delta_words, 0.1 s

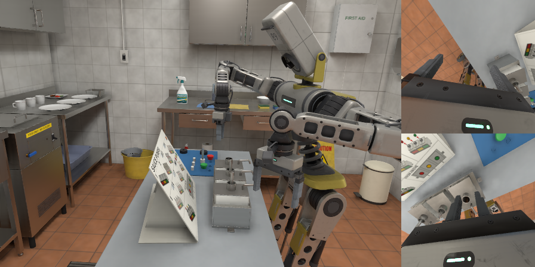R 95 373 1208, 0 100 -1, 33 1 94, 31. L 210 374 696, -1 100 0, -67 0 74, 110. Base. Camera 607, 1 29 96, 100 -2 0

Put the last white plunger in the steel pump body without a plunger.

R left 15 down 21 away 57 tipaway 0 L right 0 tipaway 0 B500500500
